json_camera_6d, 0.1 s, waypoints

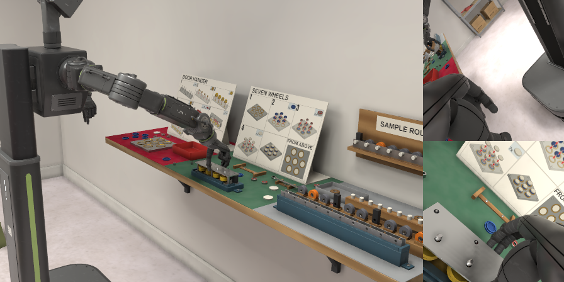R 22 91 1863, -1 97 26, 81 -15 57, 49, tips 12 4 104, 21 65 105, 5 65 105, -8 36 47, -18 35 43. L -590 -95 2446, -1 96 27, -47 -24 85, 18, tips 13 -18 104, 13 -61 106, 6 -37 62, -8 -34 55, -18 -33 50. Base. Camera 640, 1 -96 -27
{"right": {"position": [0.022, 0.091, 1.863], "rotation": [-0.589, -0.214, 0.779, 0.808, -0.148, 0.571], "gripper": 0.049, "thumb": [0.012, 0.004, 0.104], "index": [0.021, 0.065, 0.105], "middle": [0.005, 0.065, 0.105], "ring": [-0.008, 0.036, 0.047], "little": [-0.018, 0.035, 0.043]}, "left": {"position": [-0.590, -0.095, 2.446], "rotation": [-0.884, 0.117, -0.453, -0.468, -0.239, 0.851], "gripper": 0.018, "thumb": [0.013, -0.018, 0.104], "index": [0.013, -0.061, 0.106], "middle": [0.006, -0.037, 0.062], "ring": [-0.008, -0.034, 0.055], "little": [-0.018, -0.033, 0.050]}, "base": [0.000, 0.000, 0.000]}

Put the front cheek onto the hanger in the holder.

{"right": {"position": [0.022, 0.082, 1.860], "rotation": [-0.596, -0.219, 0.772, 0.803, -0.155, 0.576], "gripper": 0.055, "thumb": [0.012, 0.001, 0.104], "index": [0.021, 0.071, 0.105], "middle": [0.005, 0.071, 0.105], "ring": [-0.008, 0.034, 0.048], "little": [-0.018, 0.034, 0.044]}, "left": {"position": [-0.590, -0.095, 2.447], "rotation": [-0.884, 0.113, -0.455, -0.468, -0.239, 0.851], "gripper": 0.019, "thumb": [0.013, -0.018, 0.105], "index": [0.012, -0.060, 0.105], "middle": [0.006, -0.037, 0.062], "ring": [-0.008, -0.034, 0.054], "little": [-0.017, -0.033, 0.050]}, "base": [0.000, 0.000, 0.000]}
